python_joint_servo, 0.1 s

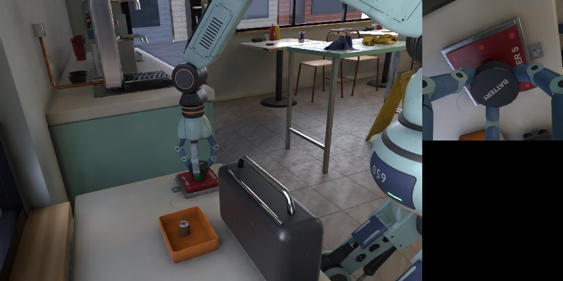R joints 21 43 93 7 35 -167, 474 -198 61, 0 0 -100, -77 64 0, 49, tips 0 -30 146, 30 17 146, -29 16 146. Torso joints 216. Base. Camera 526 574 458, -11 -92 -39, -99 15 -6
arm.servo_j([0.371, 0.745, 1.624, 0.117, 0.612, -2.915])
arm.gripper.move(0.049)
arm.move_thumb(0.000, -0.030, 0.146)
arm.move_index(0.030, 0.017, 0.146)
arm.move_middle(-0.029, 0.016, 0.146)
torso.move(0.216)
base.move(0.000, 0.000, 0.000)

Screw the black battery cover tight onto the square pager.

arm.servo_j([0.369, 0.770, 1.615, 0.120, 0.597, -2.924])
arm.gripper.move(0.034)
arm.move_thumb(0.000, -0.002, 0.132)
arm.move_index(-0.007, -0.003, 0.125)
arm.move_middle(0.008, -0.004, 0.124)
